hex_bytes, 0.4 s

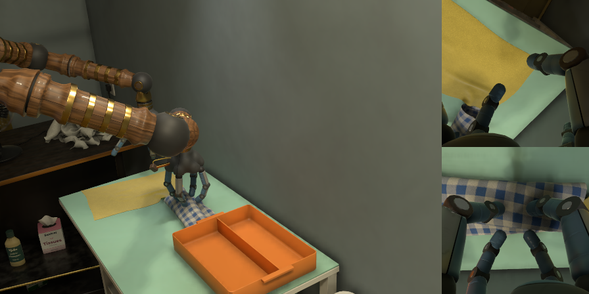R -174 837 1518, 0 100 0, 29 0 96, 48, tips 0 -35 179, 35 0 179, 0 33 178, -35 0 179. L -335 792 1832, 0 100 0, -24 1 97, 53, tips 0 37 179, 146 0 157, 0 -36 179, -146 0 157. Base. Camera 900, -3 40 92, 100 7 0

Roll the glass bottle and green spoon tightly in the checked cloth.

68B9867B8800800800BE08008008008008008007FE805806800800800800800800800800800BA1800800800800800800800800800800800800800800800
